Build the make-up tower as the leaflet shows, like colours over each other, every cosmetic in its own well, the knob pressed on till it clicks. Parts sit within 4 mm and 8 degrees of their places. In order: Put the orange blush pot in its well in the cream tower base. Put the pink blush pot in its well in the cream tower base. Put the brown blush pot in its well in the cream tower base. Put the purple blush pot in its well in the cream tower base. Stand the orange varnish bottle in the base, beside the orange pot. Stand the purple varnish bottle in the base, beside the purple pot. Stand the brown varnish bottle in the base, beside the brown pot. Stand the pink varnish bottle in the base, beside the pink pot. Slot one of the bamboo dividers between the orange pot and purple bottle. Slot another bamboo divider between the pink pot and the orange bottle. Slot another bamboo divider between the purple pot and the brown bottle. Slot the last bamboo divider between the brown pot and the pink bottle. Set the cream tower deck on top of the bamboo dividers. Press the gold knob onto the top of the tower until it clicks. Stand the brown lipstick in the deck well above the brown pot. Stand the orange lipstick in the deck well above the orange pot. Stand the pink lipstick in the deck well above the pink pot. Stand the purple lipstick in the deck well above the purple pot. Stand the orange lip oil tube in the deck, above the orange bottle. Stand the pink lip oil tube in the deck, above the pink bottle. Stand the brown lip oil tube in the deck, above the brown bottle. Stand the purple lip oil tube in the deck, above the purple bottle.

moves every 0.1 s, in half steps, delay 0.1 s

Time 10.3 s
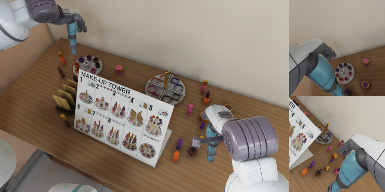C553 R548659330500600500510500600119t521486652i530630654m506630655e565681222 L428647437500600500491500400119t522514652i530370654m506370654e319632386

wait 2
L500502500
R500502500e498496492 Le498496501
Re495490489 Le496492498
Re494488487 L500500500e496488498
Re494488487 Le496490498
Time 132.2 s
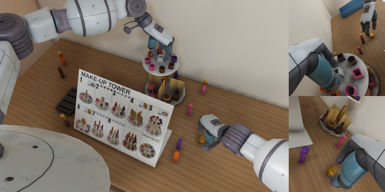C553 R559714356499600504483496598030t521523653i522593655m509555593e621615239 L520673433504600498405504532009t521464653i524424654m509444578e397611393

L525532491e529520502
L502522500e506514501
L498506500500500498500e500504500
hold
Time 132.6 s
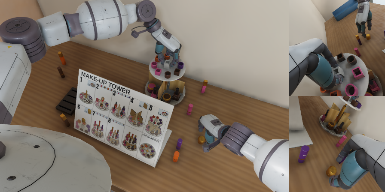C553 R559714356499600504483496598030t521523653i522593655m509555593e621615239 L523678432504600498407505536009t522463653i524424655m509444578e400614393

hold
hold
hold
L502502498500500502500
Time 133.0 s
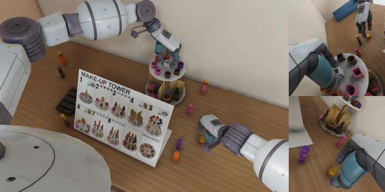C553 R559714356499600504483496598030t521523653i522593655m509555593e621615239 L524678432504600498407505536009t522463653i524424655m509444578e400614393

L503504495501500504500
L503508495
L502514498
L500518500
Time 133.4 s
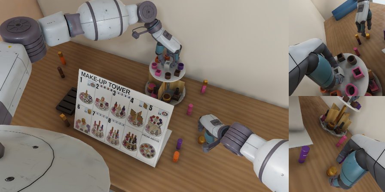C553 R559714356499600504483496598030t521523653i522593655m509555593e621615239 L524680431503600498407503536009t522463653i524424655m509444578e401614393

L500518500
L500514500
L500514500
L500512500
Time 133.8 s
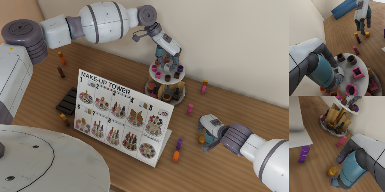C553 R559714356499600504483496598030t521523653i522593655m509555593e621615239 L524683431503600498407503536009t522463653i524424655m509444578e402616393

L500514500
L500518500
L500524498
L500528498e502508500
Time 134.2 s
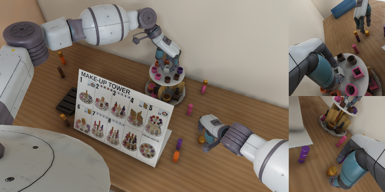C553 R559714356499600504483496598030t521523653i522593655m509555593e621615239 L524688431503600498407503536009t522463653i524424655m509444578e402619393

L500524500
L500520500
L500516500
L500512500
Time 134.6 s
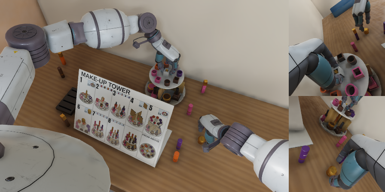C553 R559714356499600504483496598030t521523653i522593655m509555593e621615239 L524692431503600498407503536009t522463653i524424655m509444578e403620393

L500506500
hold
L500500498
hold
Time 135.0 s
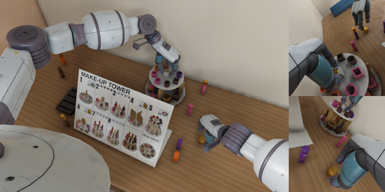C553 R559714356499600504483496598030t521523653i522593655m509555593e621615239 L524693431503600498407503536009t522463653i524424655m509444578e403621393

hold
R501516504500506500500t500502500i500497500 Lt503479493i504521493
R502532508500510500500t500506500i501494500 L502498500t501493498i501507498
R501542506 Lt500501500i499500500
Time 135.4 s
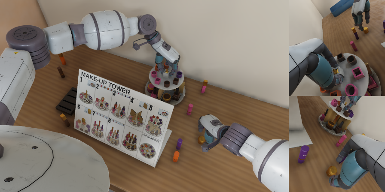C553 R559718357499600503487496599025t522526653i522589655m509555593e621617240 L524693431503600498407503536010t522465653i524423655m509444578e403621393

R501536504i501494500 Li499499500
R500524500t500503500i501494500
Rt500503500i500494500 Lt500500499i500499500
Rt500503500i500494500 Lt501502500i500497500
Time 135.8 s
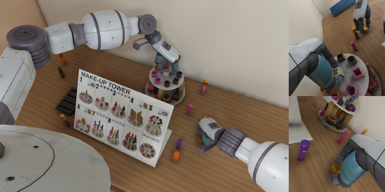C553 R559722358499600504487496599018t522530653i523582655m509555593e621620242 L524693431503600498407503536013t522467653i523421655m509444578e403621393

Rt499504500i500494500 Lt500506500i499492500m500502503
Rt499500500i500499500 Lt500507500i499492499m500500505
Rt501510498i502489497m500500498 L498498500t499504500i499494500m500500507
Rt503522494i504478492m500499496 L496480501t500501500m500500508
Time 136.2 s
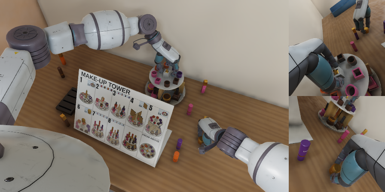C553 R559722358499600504487496599016t521531653i523580655m509555593e621620242 L524693431503600498407503536023t521473653i522414654m509445583e403621393

R500496500t504531490i506470488 L492458502t500499500m500500507
R500478500i505471489m500500496e502484498 L471434500500496500500m500500503e463460500
R498456500t504531490i503471488m500500496e501474496 L447428499500492500500m500500503e436452497
R492428512500498500500m500500496e502462502 L416440499500488500500e408458491
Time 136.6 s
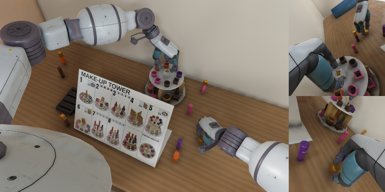C553 R560716358499600504487496599012t519533652i525578654m509554587e621618241 L517680431503600499406503533022t522472653i522412655m509445590e395614393

R483414528500494500500t507530490m500500496e499456516 L397466497500486500500e395476486
R471416557500488500500 L385492500500486500500m500500502e387488479
R462432580498484500500t508531490i505471489m500500496 L386504502498486498500e388496473
R456448593498480500500 L386518504498484498500e393502470
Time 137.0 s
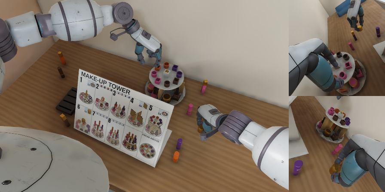C553 R554702367499600504480496598013t520533653i525578655m509554583e620609249 L497677430503600500403503524022t522472653i522412655m509446592e373610389

R455456597498480498500m500500497 L386522504498484500500e396504465
R453458596500480500500t507530490m500501498 L386520504498484500500e399506460
R453458596500480500500 L387520506498484500500e405506457
R453458596500478500500t508530490m500502498 L388520510500484500500e411508456
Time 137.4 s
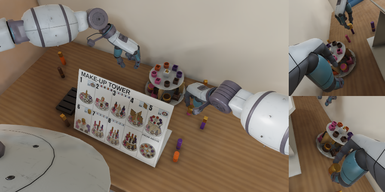C553 R545693387499600503466497594012t520534652i530578655m509555580e614601270 L474682432504600500401504513022t522472653i522412655m509446592e352611381

R453458598502478500500 L388520512500484500500e416506452
R453460598502480500500 L387522516500484500500e423506453
R455456597502480502500t509530490i499470487 L390518519500484500500e428504452
R455462594500480500500 L390522521498484500500e435510453
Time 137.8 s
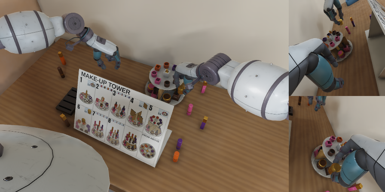C553 R534684409498600502450497587013t521533653i528578655m509556578e605598289 L448687435504600500400504500022t522472653i522412655m509446592e336613371

R455458597500480500500 L391518525500484500500e439506452
R454466594500480500500t508531490i502471488 L392522529500484500500e445506454
R459474586502482502500 L391524534500484500500e452506459
R469488566502486500500 L394520539500484500500e459506462
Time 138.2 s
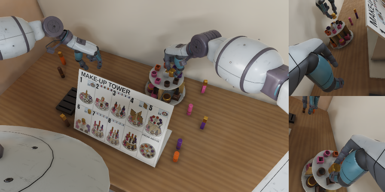C553 R526677425498600502440497580014t526533653i523578654m509556578e594601305 L428690440504600501401504490022t522472653i522412655m509446592e324614362

R482504541502492500500t503531490i505472490 L396520539500484500500e467506468
R494508518502496500500 L396518541500484500500e471506471
L397522542500484500500e476506474
L397520544500484500500e481504479
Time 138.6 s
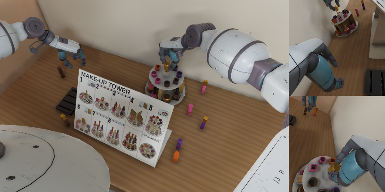C553 R524678431498600502437497577014t527533653i524579655m509556578e590604310 L405695450505600501403505477022t522472653i522412655m509445592e318616356

Rt501530490i505470488 L397524544500484500500e486504484
L401528542500484500500
L410528540500486502500
L434530528500490502500
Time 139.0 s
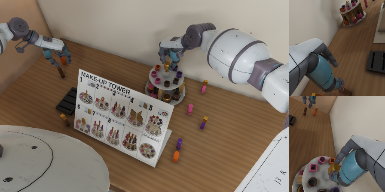C553 R524678431498600502437497577014t526533653i526579655m509556578e591604310 L385700458505600501406505468022t522472653i522412655m509446592e316617353

L463526516500494502500
L483516508500496502500
hold
hold
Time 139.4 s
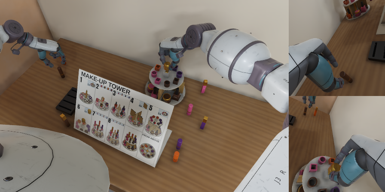C553 R524678431498600502437497577014t525533653i526579655m509556578e591604310 L382703460505600501406505465022t522472653i522412655m509446592e316618353

hold
hold
R500502502502500498500
R501504504503500497500
R499504506505500497500
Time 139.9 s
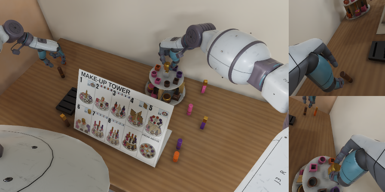C553 R524678431499600503437497577014t525533653i526579655m509556578e590604310 L382703459504600501406504465022t522472653i522412655m509446592e316618353

R499504504505500497500
R500508502
R500512502
R502514502
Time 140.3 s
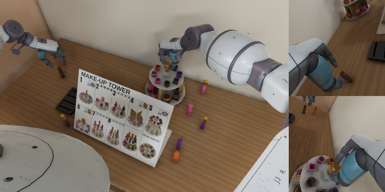C553 R524680432500600506437496577014t525533653i526579655m509556578e590604310 L382703459504600501406504465022t522472653i522412655m509446592e316618353

R500512500
R500514500
R500514500
R500512500
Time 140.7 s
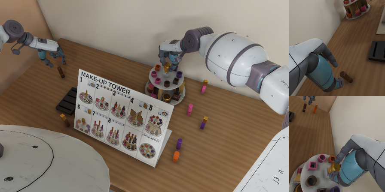C553 R524683432500600506437496577014t525533653i526579655m509556578e590606311 L382703459504600501406504465022t522472653i522412655m509446592e316618353

R500510500t501529490
R500512500
R500514500
R500516500
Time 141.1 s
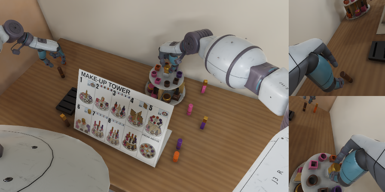C553 R524684432500600506437495577014t524534653i526579655m509556578e590607311 L382703459504600501406505465022t522472653i522412655m509446592e316618353

R500520500
R500522500
R502524500
R502524500
